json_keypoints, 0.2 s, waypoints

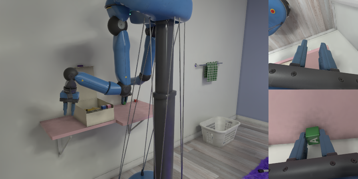R 510 -404 28, 25 -6 -97, 23 97 0, 31. L 263 456 211, 19 0 -98, 75 64 15, 30. Base. Camera -609 1116 556, 53 -82 -21, -84 -54 -1
{"right": {"points": [479.7, -397.6, 143.5, 503.9, -429.0, 27.5, 515.5, -379.6, 27.6]}, "left": {"points": [240.1, 456.3, 328.5, 282.0, 472.3, 214.5, 244.6, 440.4, 207.1]}, "base": [0.0, 0.0, 0.000]}

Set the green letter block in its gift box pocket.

{"right": {"points": [479.4, -397.5, 143.2, 503.7, -428.9, 27.2, 515.3, -379.5, 27.3]}, "left": {"points": [239.9, 456.4, 328.5, 281.9, 472.5, 214.5, 244.5, 440.5, 207.1]}}
